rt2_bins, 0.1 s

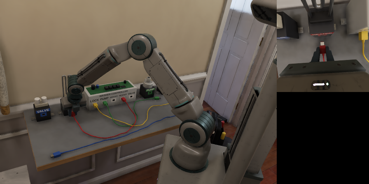R 654 -138 48, 23 -27 -94, -75 -67 0, 19. Base. Camera 186 769 779, 14 -85 -50, -97 -21 10

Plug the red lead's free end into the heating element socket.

0 129 126 128 128 128 128 253 128 128 128
